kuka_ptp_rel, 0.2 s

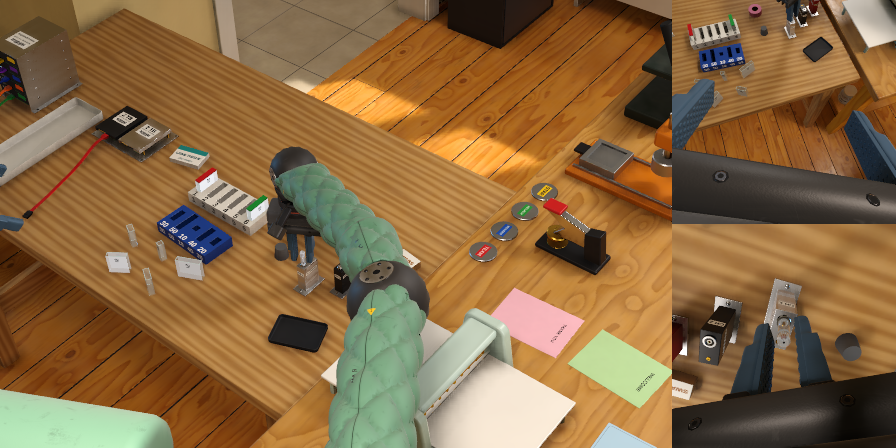R joints 83 11 -106 35 -80 74 -146, 1069 -145 73, 0 0 -100, 19 98 0, 19. L joints 49 43 -20 103 84 -84 148, 845 288 437, 39 -66 -64, -91 -39 -16, 110. Torso joints 734. Camera -463 -304 1571, 73 4 -68, 1 -100 -5

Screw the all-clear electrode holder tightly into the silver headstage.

R: PTP_REL {A1 0.00, A2 -0.04, A3 0.02, A4 -0.11, A5 0.07, A6 0.21, A7 -0.17}
R: GRIP(16.0)
